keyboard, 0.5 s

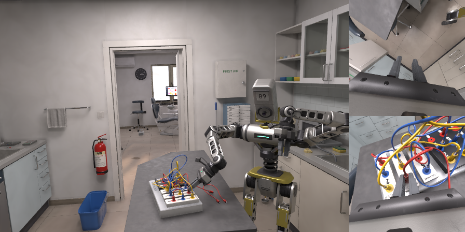R 63 584 1263, -76 65 0, 0 0 100, 11. L 524 389 1187, -16 97 -18, 89 22 39, 29. Base. Camera 679, -1 15 99, 100 4 0

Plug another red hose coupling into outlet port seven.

R> d1 f17 l1 x11
